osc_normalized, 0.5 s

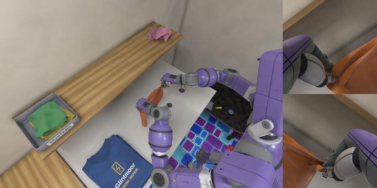R 588 -115 1007, 26 8 -96, 96 5 27, 0, tips 15 39 125, 21 50 126, 4 50 126, -13 47 122. L 588 102 1005, 26 -7 -96, -96 7 -26, 0, tips 14 -41 125, 22 -51 126, 4 -50 125, -12 -47 122. Base. Camera 305 451 1826, 36 -42 -83, -76 -65 0

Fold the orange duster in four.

[-0.270, 0.002, -0.207, -0.008, 0.106, 0.048, 1.00, 0.000, 0.000, 0.000, 0.000, 0.000, 0.000, 0.000, 0.000, 0.000, 0.000, 0.000, 0.000, -0.273, 0.000, -0.209, 0.019, 0.104, -0.038, 1.00, 0.000, 0.000, 0.000, 0.000, 0.000, 0.000, 0.000, 0.000, 0.000, 0.000, 0.000, 0.000, 0.000, 0.000, 0.000]
